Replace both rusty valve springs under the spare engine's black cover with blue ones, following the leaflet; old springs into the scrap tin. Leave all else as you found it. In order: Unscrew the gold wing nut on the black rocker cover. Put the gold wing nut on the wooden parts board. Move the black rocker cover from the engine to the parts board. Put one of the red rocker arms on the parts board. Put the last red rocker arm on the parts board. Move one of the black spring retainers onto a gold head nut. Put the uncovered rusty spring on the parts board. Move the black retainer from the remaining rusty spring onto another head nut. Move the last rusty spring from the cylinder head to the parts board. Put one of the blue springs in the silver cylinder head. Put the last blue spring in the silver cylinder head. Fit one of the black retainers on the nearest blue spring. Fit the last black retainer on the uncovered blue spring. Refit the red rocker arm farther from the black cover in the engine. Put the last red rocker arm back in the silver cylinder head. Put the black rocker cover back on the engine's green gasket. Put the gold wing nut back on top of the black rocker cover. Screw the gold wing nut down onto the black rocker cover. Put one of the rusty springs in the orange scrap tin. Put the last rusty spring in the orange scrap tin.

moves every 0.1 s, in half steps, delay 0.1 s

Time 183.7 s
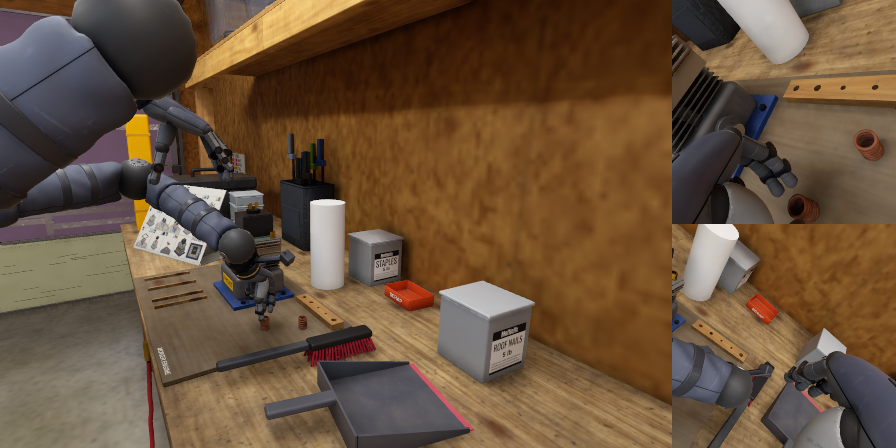C513 R433519421500600500585500553096t515488623i521606624m504606625r487607622l472604602e455481339 L454607466500600500486500401027t515474624i524432625m506432625r490460566l479461559e383528472

Re500496500 L500510500e502500499
Le500500500
hold
Lt500499500i500501500m500501500
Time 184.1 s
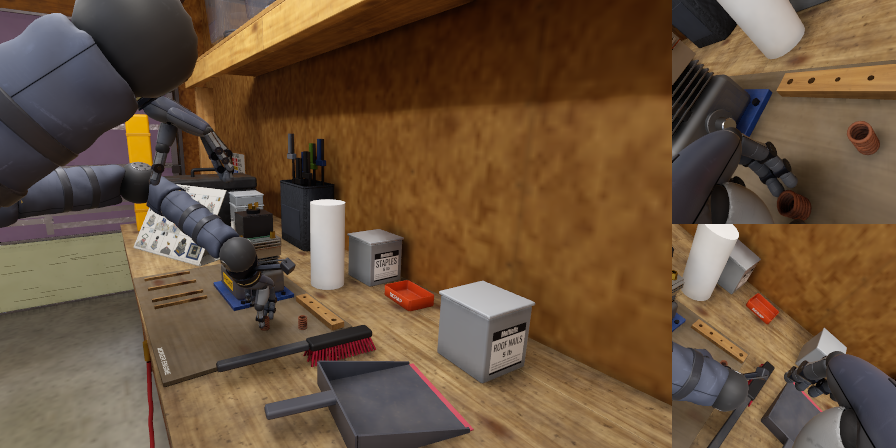C513 R433519421500600500585500553096t515488623i521606624m504606625r487607622l472604602e455481339 L454610466500600500486500401027t515474624i524432625m506432625r490460566l479461559e384529472

Lt500495500i500505500m500504500
hold
Lt500496500i500505500m500504500
Lt500496500i500505500m500504500
